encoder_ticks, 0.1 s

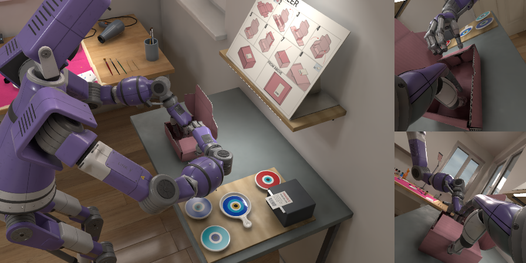R joints 68 36 -58 67 142 -61 -97, 511 -51 883, 1 68 -73, 7 73 68, 83, tips 15 -5 124, 21 93 125, 4 93 125, -13 94 121. L joints 52 21 -30 90 53 -73 -35, 508 61 818, 0 -1 -100, -45 89 -1, 6, tips 15 -31 124, 15 -62 125, 7 -44 75, -10 -40 66. Torso joints 450. Base. Camera 45 -1029 1891, 33 67 -66, 90 -44 0
2819,2452,1387,2808,3659,1350,948,83,15,-5,124,21,93,125,4,93,125,-13,94,121,2634,2286,1702,3074,2648,1219,1654,6,15,-31,124,15,-62,125,7,-44,75,-10,-40,66,450,0,0,2048

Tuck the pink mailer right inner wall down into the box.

2777,2419,1467,2757,3674,1283,907,79,15,-1,125,21,93,125,4,93,125,-13,94,121,2630,2285,1699,3062,2647,1225,1645,11,14,-28,125,14,-65,126,7,-43,74,-10,-40,66,449,0,0,2048
